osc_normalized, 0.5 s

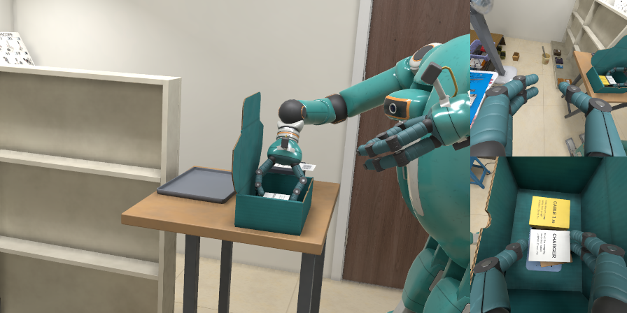R 437 -4 50, 11 55 -83, 99 -8 9, 67, tips 0 -42 146, 12 41 147, -12 43 147. L 323 529 291, 81 -32 -50, -28 -95 15, 32, tips 0 25 146, 12 -24 147, -12 -24 147. Base. Camera 486 1292 447, 5 -97 -23, -100 -6 5

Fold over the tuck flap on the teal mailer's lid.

[-0.021, -0.187, 0.641, 0.130, 0.002, -0.018, -0.06, 0.000, 0.000, 0.000, 0.000, 0.000, 0.000, 0.000, 0.000, 0.000, 0.000, 0.000, 0.000, 0.000, 0.000, 0.000, 0.49, 0.000, 0.000, 0.000, 0.000, 0.000, 0.000, 0.000, 0.000, 0.000, 0.000, 0.000, 0.000]
